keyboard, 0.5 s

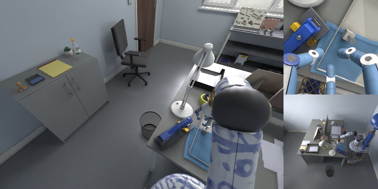R 361 612 385, 0 100 1, 80 1 -60, 30, tips 0 -23 147, 19 11 146, -20 12 146. Base. Head 31 46. Camera 764, 0 72 70, 100 0 0

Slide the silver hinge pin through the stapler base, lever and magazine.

> d55 f20 w4 k1 q6 z2
